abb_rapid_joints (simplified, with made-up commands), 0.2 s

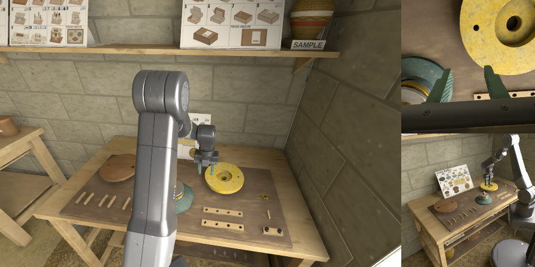R joints 41 40 86 0 53 -2, 397 -375 128, 0 1 -100, -63 -78 -1, 48. Torso joints 468. Base. Camera -93 -48 730, 72 -44 -54, -52 -85 0
MoveAbsJ [40.8,40.5,86.3,0.5,53.3,-2.2], v10, fine, tool0;
g_MoveTo 47.6;
Set_torso [467.7];
Set_base [0.0,0.0,0.0];

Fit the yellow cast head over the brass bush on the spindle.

MoveAbsJ [45.0,44.8,80.4,-0.1,54.8,-6.1], v300, fine, tool0;
g_MoveTo 50.7;
Set_base [0.1,-0.1,0.0];
